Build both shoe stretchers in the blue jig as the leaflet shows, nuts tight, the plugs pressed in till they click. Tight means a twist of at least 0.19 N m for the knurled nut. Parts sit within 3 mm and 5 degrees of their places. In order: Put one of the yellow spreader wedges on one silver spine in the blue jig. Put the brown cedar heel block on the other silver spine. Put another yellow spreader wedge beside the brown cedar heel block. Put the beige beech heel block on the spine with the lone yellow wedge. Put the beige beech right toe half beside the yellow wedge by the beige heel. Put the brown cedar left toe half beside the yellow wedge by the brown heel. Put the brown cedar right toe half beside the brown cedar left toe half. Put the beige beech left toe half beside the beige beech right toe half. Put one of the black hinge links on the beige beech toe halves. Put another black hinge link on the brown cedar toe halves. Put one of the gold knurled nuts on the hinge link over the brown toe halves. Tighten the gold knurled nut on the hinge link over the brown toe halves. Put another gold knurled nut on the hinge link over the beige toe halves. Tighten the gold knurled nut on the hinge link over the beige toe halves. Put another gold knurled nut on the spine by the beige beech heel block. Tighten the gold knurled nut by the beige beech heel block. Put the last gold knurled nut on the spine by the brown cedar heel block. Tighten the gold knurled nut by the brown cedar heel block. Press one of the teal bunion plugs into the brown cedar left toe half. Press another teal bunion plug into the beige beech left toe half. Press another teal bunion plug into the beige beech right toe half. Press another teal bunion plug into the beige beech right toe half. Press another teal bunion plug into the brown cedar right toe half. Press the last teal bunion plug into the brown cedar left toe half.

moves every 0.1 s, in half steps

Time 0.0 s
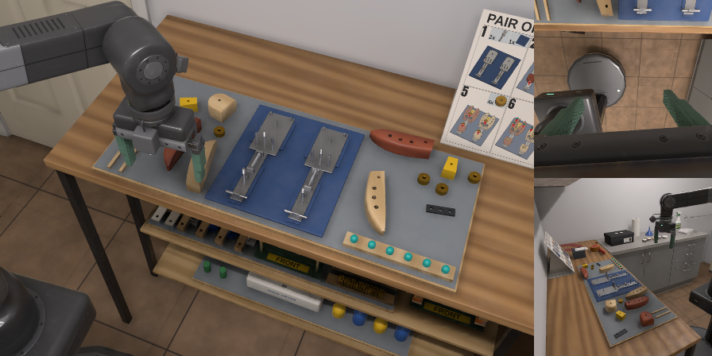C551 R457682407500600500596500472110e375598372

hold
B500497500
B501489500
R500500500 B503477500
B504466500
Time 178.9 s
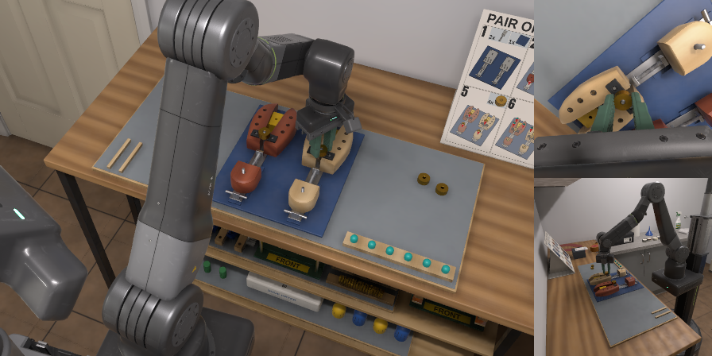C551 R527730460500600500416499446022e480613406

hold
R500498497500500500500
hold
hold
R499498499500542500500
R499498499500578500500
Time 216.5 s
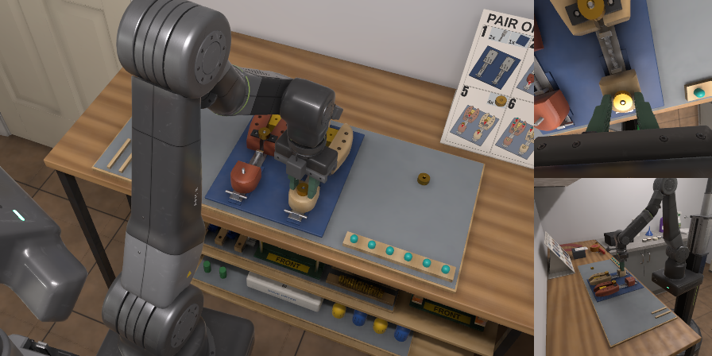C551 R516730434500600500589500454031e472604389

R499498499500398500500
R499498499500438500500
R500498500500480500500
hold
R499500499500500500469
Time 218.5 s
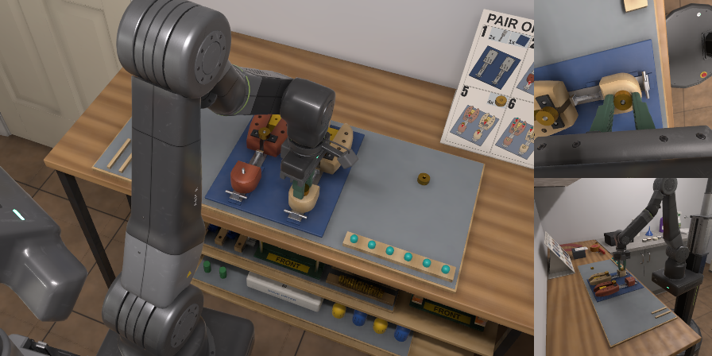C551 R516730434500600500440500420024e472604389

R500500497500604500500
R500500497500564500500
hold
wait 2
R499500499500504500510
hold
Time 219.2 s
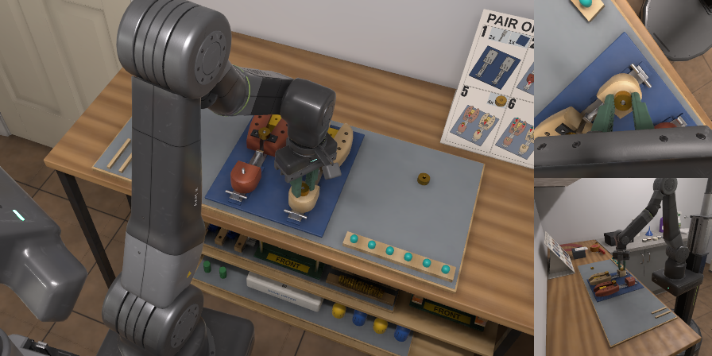C551 R516730434500600500415500448023e472604389

hold
hold
hold
hold
hold
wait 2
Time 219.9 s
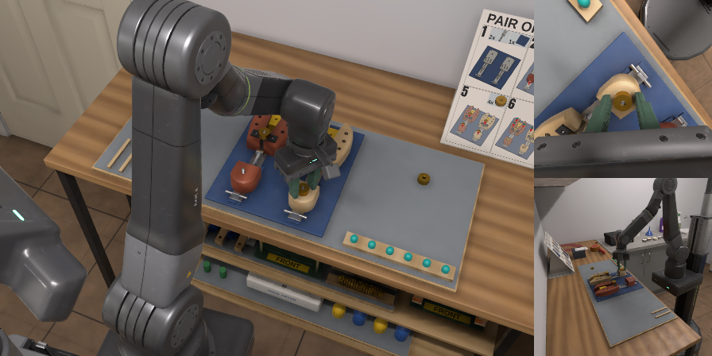C551 R516731434499600500414500449033e472604389

hold
R500478500
R506460503500492500510
R533462508500458500500
R563474514500424500500
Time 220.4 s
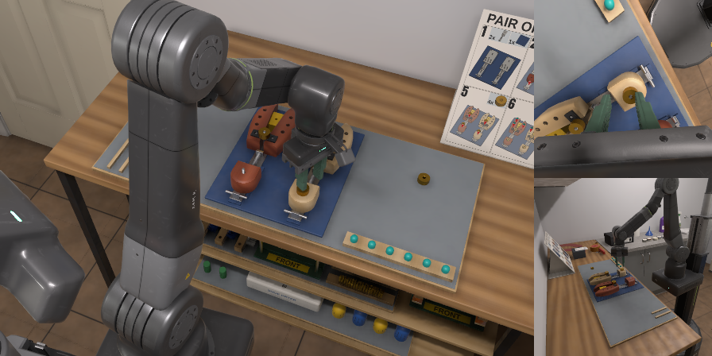C551 R521724435499600500428500431033e471603386

R579488520500408500500
R582498522500402500500
R582504520501400499500
R582506520501400499500
R582508520499400499500
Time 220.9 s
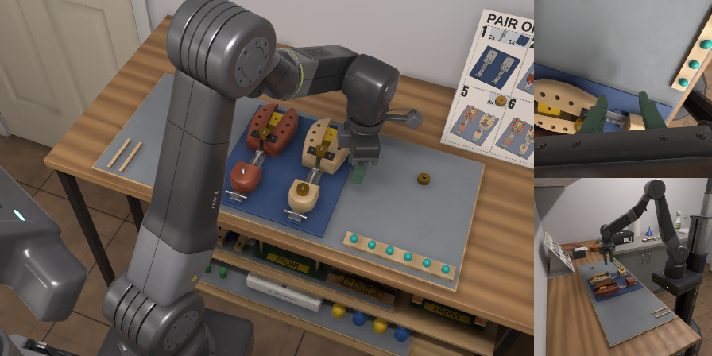C551 R545724441499600500513500401043e484609395

R580512521499400499500
R580514521501400499500
R582514520501400499500
R580516518500400500500
R579518520500402500500
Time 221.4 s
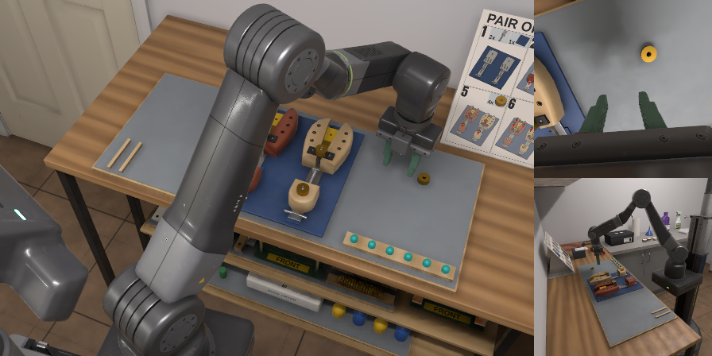C551 R568729447499600499589500454043e500620404

R575522519501406499500
R566522516501414499500
R549518511501438499500
R530512508501460499500
R513504504501480499500
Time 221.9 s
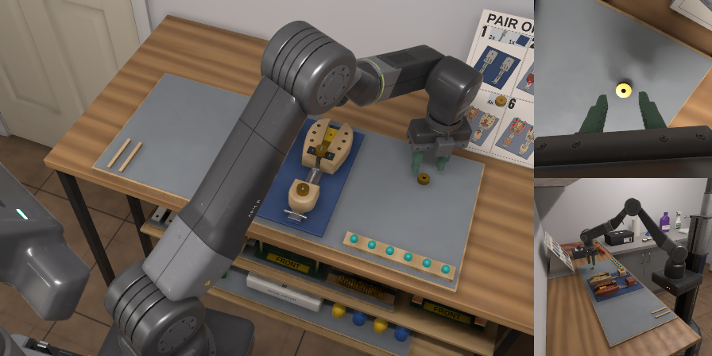C551 R582734450500600500599500513043e512630409

hold
hold
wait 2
R496498499
hold
hold
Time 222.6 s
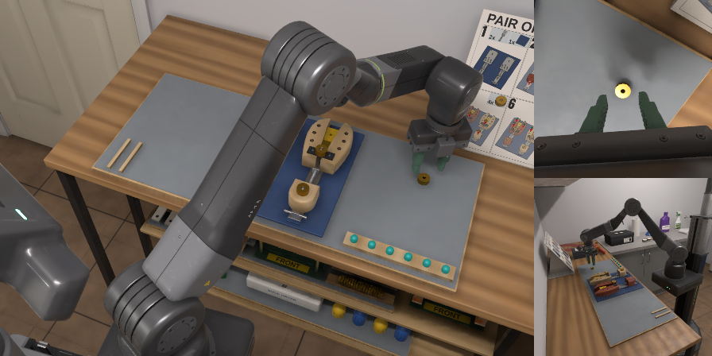C551 R582734450500600500599500513043e512630409

hold
R499508499
R499520499
R496532499
R496536499
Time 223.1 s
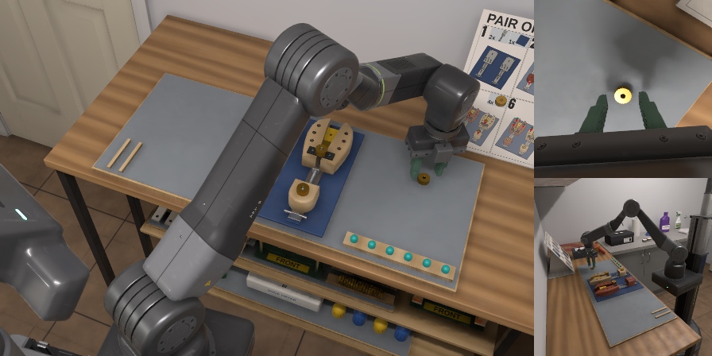C551 R582739451500600500599500513043e513632410

R499530499
R499518499
hold
hold
R499498499500500500460
R499498499500500500460
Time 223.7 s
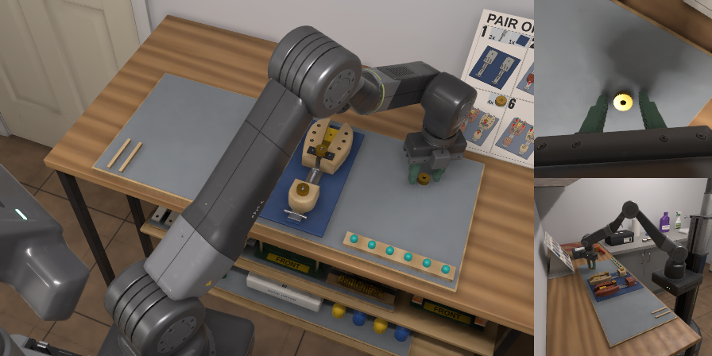C551 R582743451500600500599500513043e514634412

R499498499500500500460
R496498499500500500464
hold
hold
R499498499
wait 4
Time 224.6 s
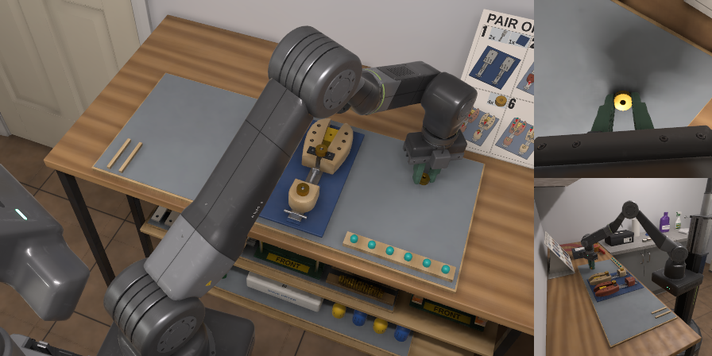C551 R582743450500600500599500513022e514634412

R496482499500498500500
R489464498500492500500
R459452498500470500500
R426450496500444500500
R403452494500428500500
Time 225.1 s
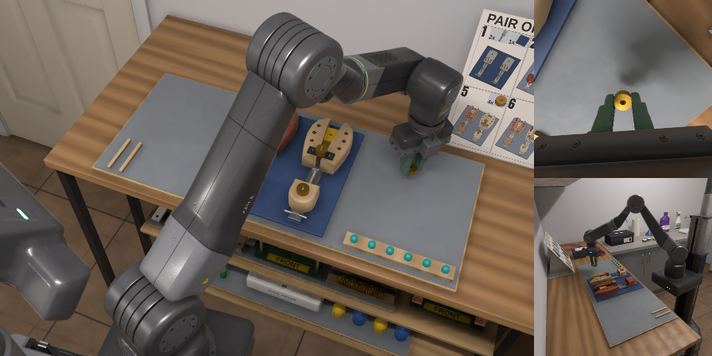C551 R571733450500600500591500543022e507626408

R396456493500420500500
R393462493500418500500
R392466495500416500500
R391470493500416500500
R391472493499416501500
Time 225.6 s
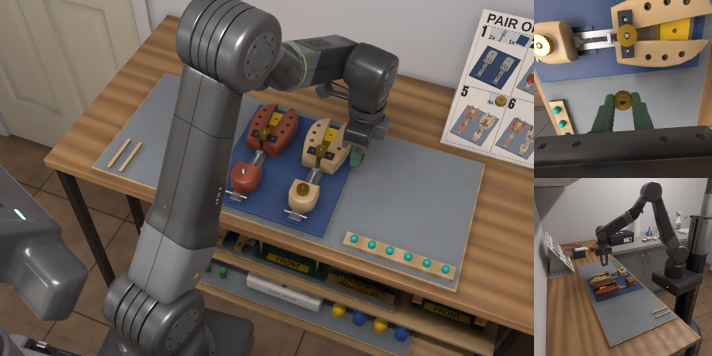C551 R541724449501600500532500595022e486612400

R391472493499416501500
R391474493500414500500
R391478493500414500500
R389480495500414503500
R388484493500414503500
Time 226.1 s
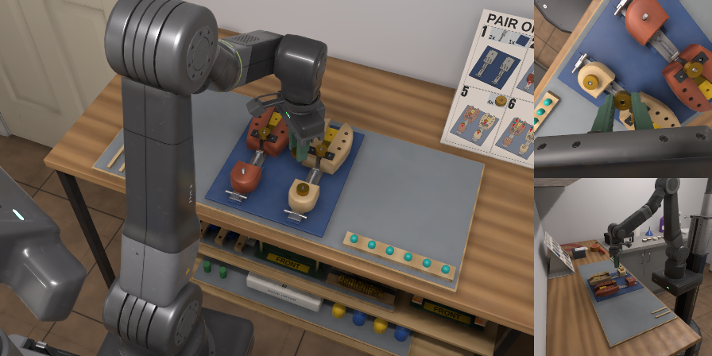C551 R511718447501600500452501588022e469603389

R391488493500414500500
R398494494500420500500
R410500495500430503500
R436504496500450503500
R462506498500470500500
